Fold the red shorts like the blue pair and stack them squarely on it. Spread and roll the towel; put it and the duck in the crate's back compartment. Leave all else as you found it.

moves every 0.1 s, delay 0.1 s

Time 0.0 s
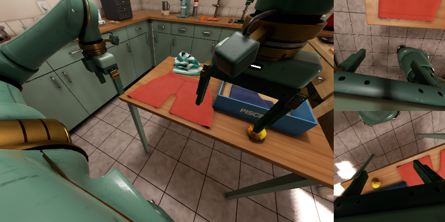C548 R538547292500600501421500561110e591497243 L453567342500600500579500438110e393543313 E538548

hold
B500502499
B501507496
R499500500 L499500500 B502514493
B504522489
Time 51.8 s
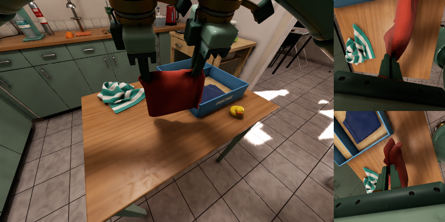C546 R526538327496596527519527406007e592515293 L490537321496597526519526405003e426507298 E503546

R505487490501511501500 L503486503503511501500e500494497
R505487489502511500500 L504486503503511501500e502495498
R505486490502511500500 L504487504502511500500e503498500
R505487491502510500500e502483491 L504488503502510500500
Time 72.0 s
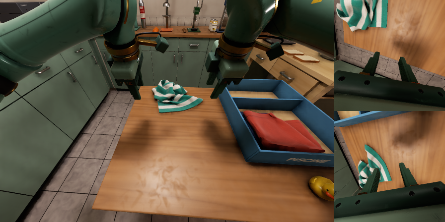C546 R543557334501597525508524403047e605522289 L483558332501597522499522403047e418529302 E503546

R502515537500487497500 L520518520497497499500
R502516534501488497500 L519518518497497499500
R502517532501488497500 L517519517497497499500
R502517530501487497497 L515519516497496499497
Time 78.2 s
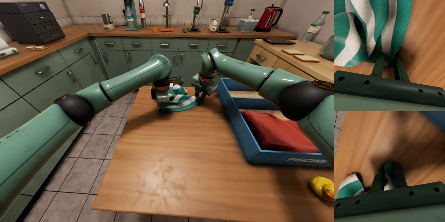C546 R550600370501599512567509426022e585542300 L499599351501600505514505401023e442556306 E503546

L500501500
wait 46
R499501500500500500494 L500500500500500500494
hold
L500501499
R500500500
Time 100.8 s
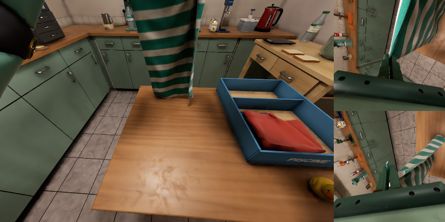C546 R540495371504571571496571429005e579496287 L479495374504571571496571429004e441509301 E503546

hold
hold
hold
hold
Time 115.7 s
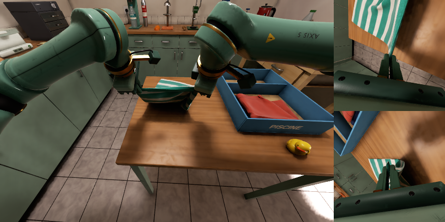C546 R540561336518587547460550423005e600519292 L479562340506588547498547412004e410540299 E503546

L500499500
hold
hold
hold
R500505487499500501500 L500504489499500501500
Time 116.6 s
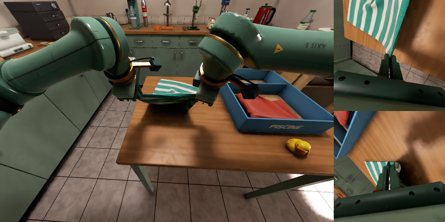C546 R540565327515588544459546422005e603523291 L479566332505589545497545411004e409539299 E503546

R501514474495501502500 L500513478495500502500
R501514475496501502500 L500513478496500503500
R502514477496501503500 L501513479495500503500
R502514479495501503500 L501513480495500502500
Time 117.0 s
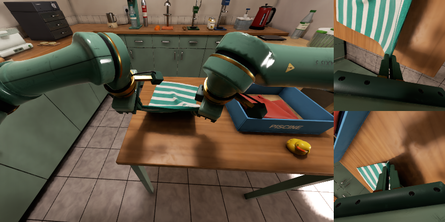C546 R540572317513591539457541420005e605527290 L480572323503592540496540408004e409538298 E503546

R501514479495500503500 L501513480495500501500e501505501
R501514480495500502500 L500514480495500501500
R502514481495501502500 L500515481495500500500
R502514482494501503500 L500515482494500500500
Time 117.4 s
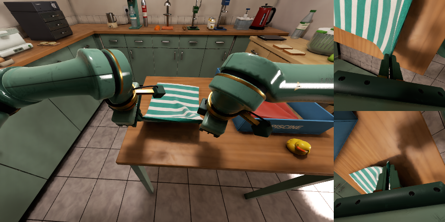C546 R540578308509594533455534417005e607533290 L480577315502594534496534406004e409540299 E503546

R501515483494500503500 L500515483494500501500
R501515485495500503500 L500514485495500501500
R501514487495501502500 L500514486495500501500
R501513488495501502500 L499514488494500501500
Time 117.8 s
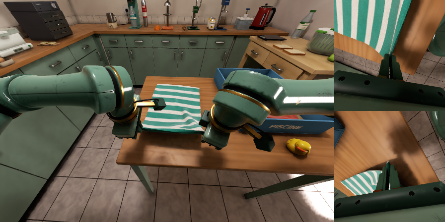C546 R540584302505596527453526415005e609539289 L480584308502596527496527404004e409543299 E503546

R501513489495500502500 L500513490494500501500
R501512490495500502500 L500513491495500501500
R501512491495500501500 L500512492495500501500
R501512492495500501500 L499512493495500500500
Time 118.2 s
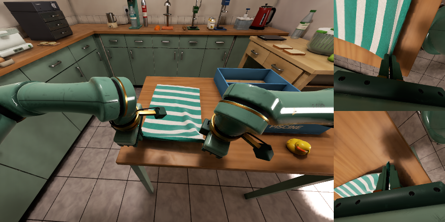C546 R540590298503598520453519414005e611544288 L481590304501598520495520402004e409546299 E503546

R501511494495500501500 L499512493495500500500
R501511495495501502500 L500512494495500501500
R501510496495501502500 L500511496495500501500e502511499
R501506497
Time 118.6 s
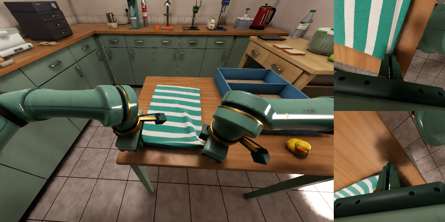C546 R541595296501599513452512413005e612548287 L481595302501599513495513401004e410550298 E503546

R501502498 L499502499
hold
hold
hold
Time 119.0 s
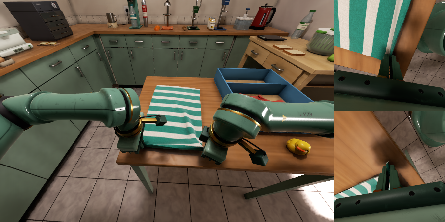C546 R541596295500599512452510413005e612549286 L481596302501599512495512401004e409552298 E503546

R501499499499500500510 L499499499499500501511
R501499498499500500525 L499499498499500501526
L499499498
R500500498500500500515 L500500498500500500514
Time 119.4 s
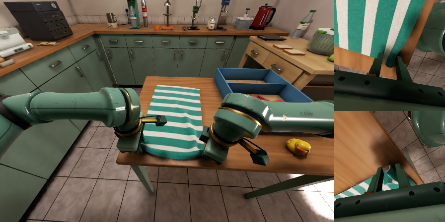C546 R541596295500599511452509413030e613549286 L480596301501599511495511401030e409551298 E503546

L500500498
R500499499 L500499498
R500497499 L500497499
R500495499500499500500 L500495500
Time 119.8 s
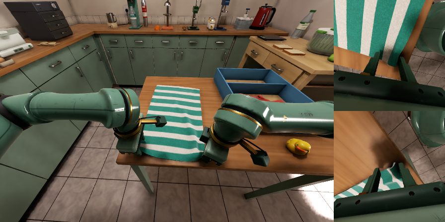C546 R541596294500599511452509413045e613549286 L480596301501599511495511401045e409551298 E503546

R501493500501496502500 L499493500500500497500
R502492501501492504500 L498492501500500494500
R502490502501490506500 L497490501499500493500
R503488503502490506500 L496488502499500493500
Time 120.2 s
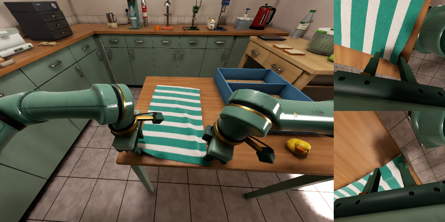C546 R542592295494599511460508409045e616548283 L480592301507599510496511401045e405551296 E503546

R505486504502490506500 L496486503500500493500
R506484506502490506500 L495484504500500493500
R508482507502491506500 L493482506499500493500
R509480508502491506500 L491481507499500493500
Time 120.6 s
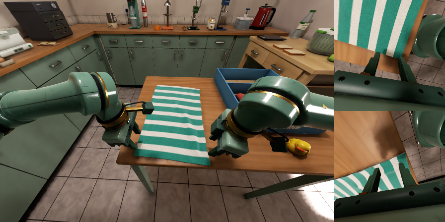C546 R544586297484598513473508404045e623547278 L478586303518598510497510401045e399550291 E503546

R509478509501490506500 L490479507500500493500
R509478509501491506500 L491479507500500494500
R507486506501494504500 L494486504
R503495502 L498494501500500499500
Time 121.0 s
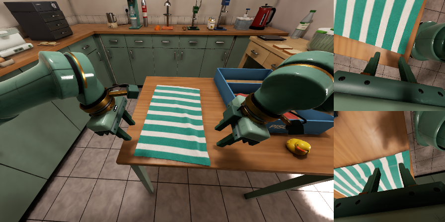C546 R548578301475596512484508402045e628545272 L474578306526596509498510401045e393548287 E503546

hold
hold
hold
hold
hold
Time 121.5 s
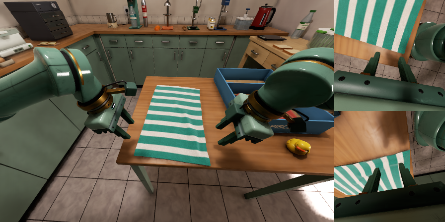C546 R548578301474596512485508402045e628545272 L474578306526596509498510401045e393548287 E503546

L501501500
hold
hold
hold
R498500499502494501500 L500499499501507497500
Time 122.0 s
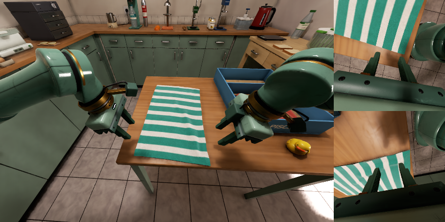C546 R548578301474596512484508402045e628545272 L474578306526596509498510401045e393548287 E503546

R497500498504487503500 L501499498503514495500e496515494
R497499498505484504500e507501491 L502500498504516494500
R497499498506483505500 L503500498504517494500
R497499497506483505500 L503499498505517495500
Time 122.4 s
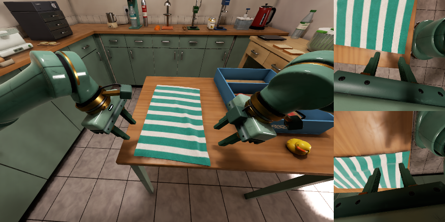C546 R547578300467594512505514401045e630545269 L475578305535593507477516404045e392554284 E503546

R497500497506484504500 L502499498505516495500
R497499498507484504500 L502500498505516494500
R497499498507484504500 L502500498505516494500
R497500497507485504500 L502500498506516495500
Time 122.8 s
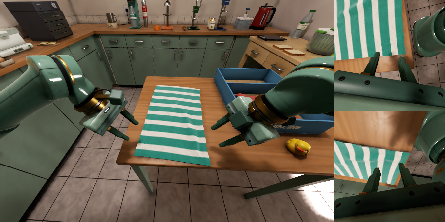C546 R545578300459590512527525407045e632547265 L476578305544590504456525414045e390559281 E503546

R497500498507485504497 L502500498506516495497
R497500498507485504500 L502500498506516494500
R497500498508485504500 L502499498507515494500
R497500497509485504500 L502500498508515495500
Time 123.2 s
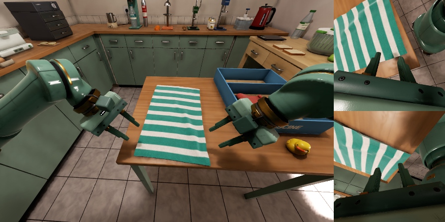C546 R544578299451587511545536418042e634548262 L477578304552586501440537429042e390564279 E503546

R498499497509485504500 L502500498508515495500
R497499498509485503500 L502500498508515494500
R497500498509485503500 L502500498508515494500
R497500498509486503500 L502500498508515495500
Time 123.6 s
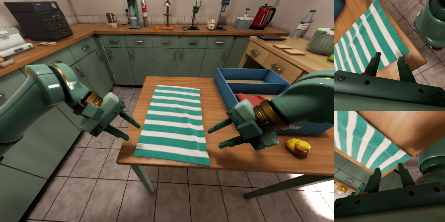C546 R543578298445583511560548436042e636550259 L478578303558581499430550449042e390569276 E503546

R498500497510486504500 L502500498509514495500
R497500498510486504500 L502500498509514495500e504515495
R497500498510486503500 L502500498510514495500
R497501498511487503500 L502501499510514494500
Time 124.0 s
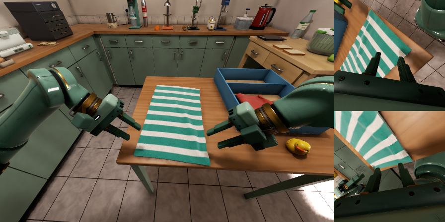C546 R542579297439578510568559457042e637551256 L479579303563577496425560472042e391575274 E503546

R497500497511487503500 L502500498510514494500
R497500498511487503500 L502500498510513495500
R498500499512487503500 L502500498511513495500
R498500498512488503500 L502501498511513495500
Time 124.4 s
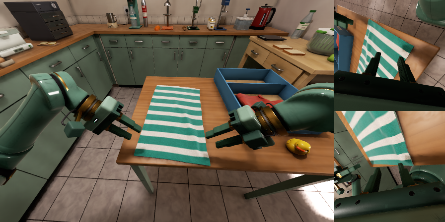C546 R541579297433574511572567482042e638552253 L480579302568573494427568497042e393580272 E503546

R497500497512488503500 L502501498511513495500
R497501498512487502500e502498496 L502501499512512495500
R497502498513487502500 L502501499513512495500
R497501498514488502500 L502501498513512495500
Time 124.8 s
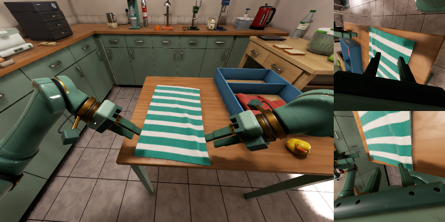C546 R539579296429570511570571508042e639551251 L481579302572569493434572523042e395585269 E503546

R497501497514488502500 L503502498513512495500
R496502498514488501500 L503502498513512495500
R496502498514489501500 L502503498514512496500
R496503497514489502500 L502503498514511496500
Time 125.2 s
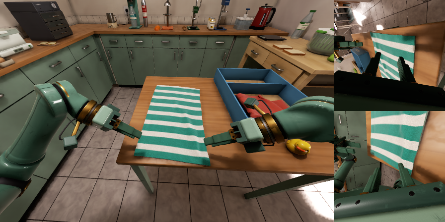C546 R538580295426566512565567534042e639552250 L482580301576565493446569548042e398590267 E503546

R497503498515489502500 L503503498514511495500
R497504498515489501500 L504504498514511495500e514517491
R497504498515489501500 L503505498515511495500e514517491
R496504497515490501500 L503504498515510495500e513516491
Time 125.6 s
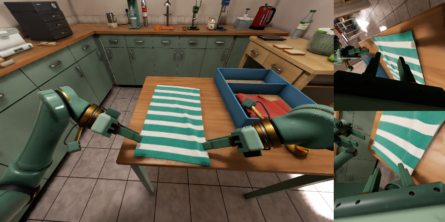C546 R537582295422562513557558558042e640553248 L483582300579561493460560570042e403597263 E503546

R496504498515490502500 L503504498515510495500e513515490
R497504498515490502500 L502505498515510496500e514514489
R497504498516490501500 L502505498515509496500e514514489
R497505498516491501500 L503505498515509495500
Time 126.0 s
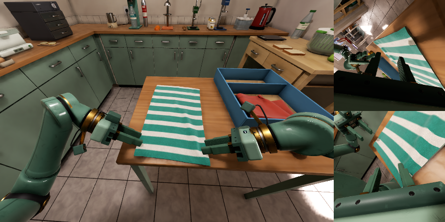C546 R535584294419557515545544578042e640555246 L485584300582557494475544586042e409603259 E503546

R497505499516491501500 L503505499515509495500
R498505499516491502500 L502506499515509495500
R498505498516491502500 L502506498515509495500
R498505498516491501500 L501505498515508495500
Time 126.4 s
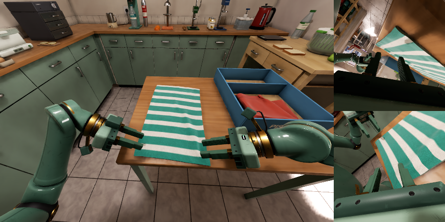C546 R534587293416551516533525591042e640556244 L486587299586551494491525596042e415608254 E503546

R498505499516491501500 L501505499516508495500e523513488
R498505499516492501500 L501506499516508495500e532515488
R499505500515493501500 L501506499514507496500e542515490
R499505500510495501500 L501506499509505497500e535510493
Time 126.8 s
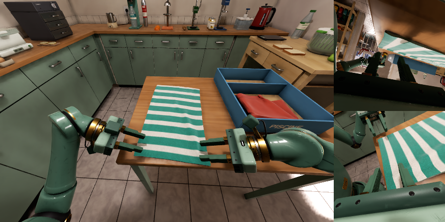C546 R533589293413547517521503598042e640557242 L486589299589546495504503600042e428614249 E503546

R499506499 L501507500e520505495
R499507499 L501507500e510503496
R499507499 L500507499e508502496
R500507500 L501507499e509502495
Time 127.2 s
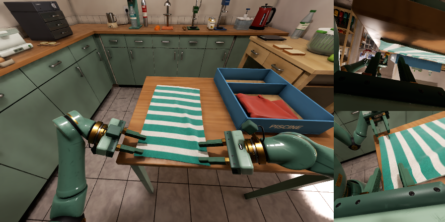C546 R533592293413545517519500598042e640559242 L487592299589545495506500600042e435616247 E503546

R500507500 L500507500e509502495
R500505500 L500505500
hold
hold
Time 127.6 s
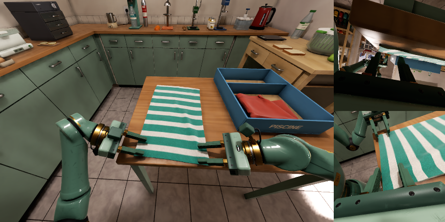C546 R533594293413546517519500598042e640560242 L487594299589545495506500600042e437616245 E503546

hold
R500501500 L500501499
R500503500 L501503499
R500505500 L501504500
R500505500 L502504500e508502498
R500504500 L502504499e509502498
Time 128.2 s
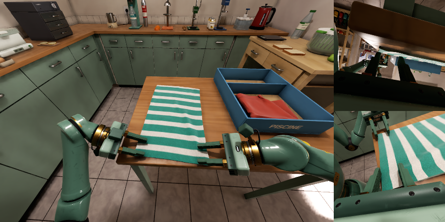C546 R533596293413546517519500598042e640561243 L487596299589545495506500600042e439617244 E503546

R500504500 L501503499e507501497
R500504500 L501503499e506500497
R500504500 L501504499500500500497e506501497
R500503500 L501503499500500501509
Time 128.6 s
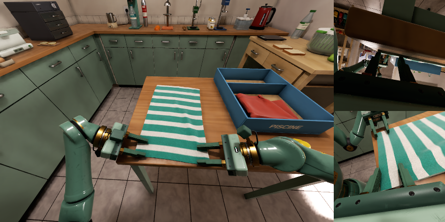C546 R533598293413546517519500598042e639561243 L488597299589545495506500600042e442617243 E503546

R500502500500500500497
hold
hold
hold
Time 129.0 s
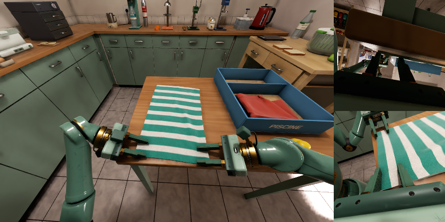C546 R533598293412545517519500598039e639562243 L488597299589545495506500600040e442617243 E503546

hold
R500501500
R500502500
hold
R500503500
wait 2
R500503500500500499494 L500502500499500500492
hold
L500502500500500501500
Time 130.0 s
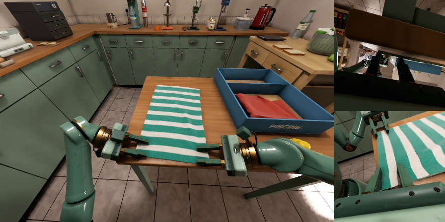C546 R533598294412545517519499598033e639562243 L488597299589544495506500600033e442617243 E503546

hold
hold
R500503500499500499493 L500502500500500501494
hold
R500503500500500500493 L500502500499500501493
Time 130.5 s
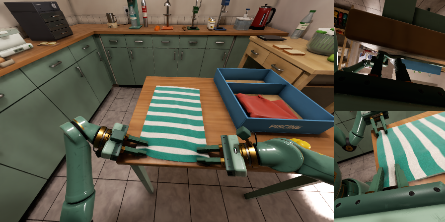C546 R533598294412545517519500598026e639562243 L488597299589545495506499600027e442617243 E503546

hold
hold
R500503500499500499493 L500502500500500500493
hold
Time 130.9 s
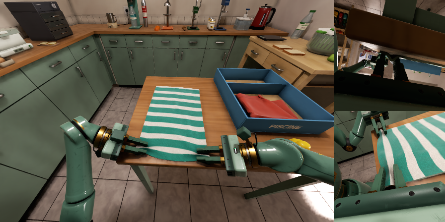C546 R533598293412544517519499598013e639562243 L488597299589545495506500600013e442617243 E503546

hold
R500503500499501499495 L500502500500500501495
hold
R500503500500500499500 L500502500500500501495
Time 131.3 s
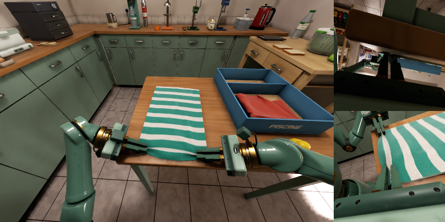C546 R533598294412545518520500598008e639562242 L488597299589545495506500600008e442617243 E503546

hold
hold
hold
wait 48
R500497500498501502500 L500496501498499499500
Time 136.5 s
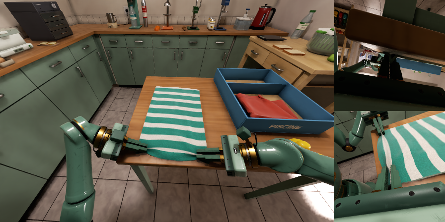C546 R533598294412545518520499598008e639562243 L488597299589545495506500600004e442617243 E503546

R500491501496502504500 L500490501495498496500
R500487502496502506495 L500486501494497495500
R500485502496502506500 L499486501495498494500
R500485502496502507500 L499486502495498494500
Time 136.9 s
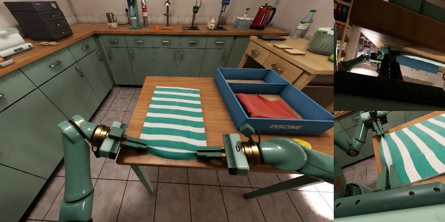C546 R533593294410539518522506597004e640561241 L488592299592539495503507600004e441617245 E503546

R500486502496502507500 L500486503494498494500
R500486502496502507500 L500486502494498495500
R500486503496502507500 L500486502494498495500
R500486503495502507500 L500486503494498494500
